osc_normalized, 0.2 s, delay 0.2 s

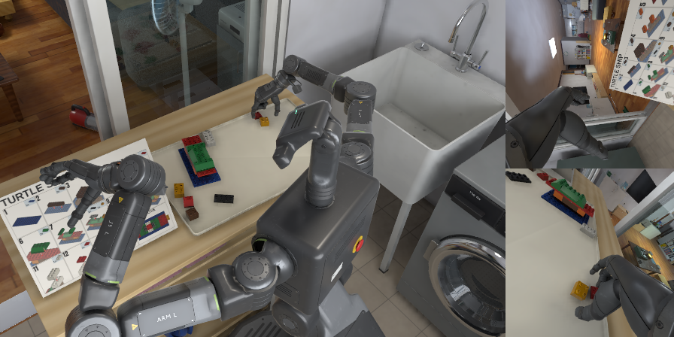R 510 -510 51, 0 0 -100, 66 75 0, 49, tips 15 3 124, 15 90 125, 6 44 74, -10 40 66, -22 39 60. L 425 369 412, 37 69 -62, -92 36 -15, 96, tips 15 12 123, 21 -106 124, 4 -106 125, -13 -107 122, -28 -104 102. Base. Camera -268 670 1201, 40 -57 -72, -80 -60 4

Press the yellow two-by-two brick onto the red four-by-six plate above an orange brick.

[0.002, 0.002, -0.060, 0.000, 0.000, 0.000, 0.39, -0.003, 0.042, 0.000, 0.000, -0.038, 0.000, 0.000, 0.000, 0.000, 0.000, 0.000, 0.000, 0.000, 0.000, 0.000, 0.000, 0.000, 0.000, 0.000, 0.000, 0.000, -1.00, 0.000, 0.000, 0.000, 0.000, 0.000, 0.000, 0.000, 0.000, 0.000, 0.000, 0.000, 0.000, 0.000, 0.000, 0.000, 0.000, 0.000, 0.000]
